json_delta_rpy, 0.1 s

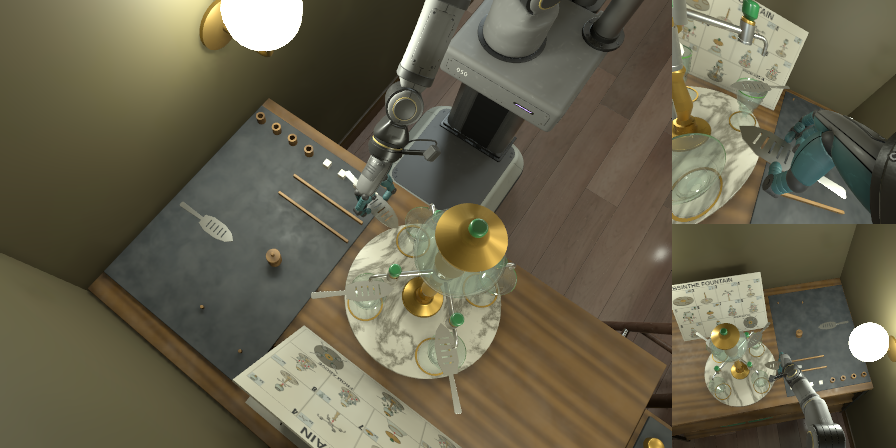R 559 -3 159, 7 31 -95, 97 -24 -1, 21, tips 14 16 91, 14 61 91, 5 37 58. Base. Camera 893 152 1044, -27 -21 -94, -61 80 0

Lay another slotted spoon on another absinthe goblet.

{"arm": {"position": {"x": -5.7, "y": 7.6, "z": -0.3}, "rotation": {"roll": 0.0, "pitch": -0.1, "yaw": -4.0}, "grip": 0.21}}
